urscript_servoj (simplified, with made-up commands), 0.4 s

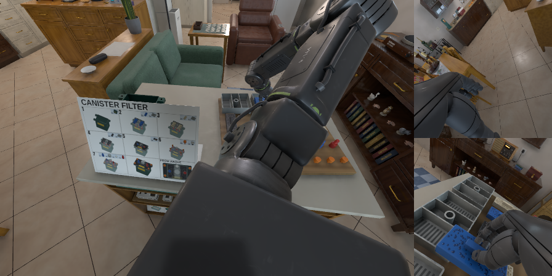R joints 28 122 -82 100 78 -57 153, 111 -710 940, 15 -18 -97, -89 -45 -5, 7, tips 13 30 104, 19 50 105, 5 49 105, -8 34 49, -18 34 44. L joints -19 136 38 104 109 -60 44, 514 242 1244, 0 0 -100, -100 0 0, 81, tips 13 10 103, 18 -89 104, 3 -90 105, -11 -90 102, -24 -88 86. Torso joints 739. Base. Head -63 52. Camera 86 -69 1403, 28 -55 -78, -89 -45 0
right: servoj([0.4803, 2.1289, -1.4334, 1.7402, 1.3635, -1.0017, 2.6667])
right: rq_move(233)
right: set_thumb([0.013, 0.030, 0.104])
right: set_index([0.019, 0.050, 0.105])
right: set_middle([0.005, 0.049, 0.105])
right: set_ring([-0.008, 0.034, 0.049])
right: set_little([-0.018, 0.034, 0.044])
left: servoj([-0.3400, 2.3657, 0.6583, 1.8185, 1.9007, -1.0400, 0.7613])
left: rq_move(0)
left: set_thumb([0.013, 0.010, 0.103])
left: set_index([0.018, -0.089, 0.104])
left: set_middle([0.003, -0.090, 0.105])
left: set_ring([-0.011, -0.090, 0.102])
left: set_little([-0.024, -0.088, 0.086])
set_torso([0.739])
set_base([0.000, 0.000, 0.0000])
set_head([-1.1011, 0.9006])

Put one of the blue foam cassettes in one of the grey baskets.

right: servoj([0.5853, 2.0310, -1.5951, 1.2885, 1.5859, -0.8357, 2.2582])
right: rq_move(255)
right: set_thumb([0.015, 0.048, 0.097])
right: set_index([0.018, 0.042, 0.102])
right: set_middle([0.005, 0.042, 0.101])
right: set_ring([-0.008, 0.035, 0.047])
left: servoj([-0.3411, 2.3669, 0.6584, 1.8175, 1.9005, -1.0398, 0.7614])
set_base([0.000, 0.000, -0.0001])
set_head([-1.0993, 0.9006])
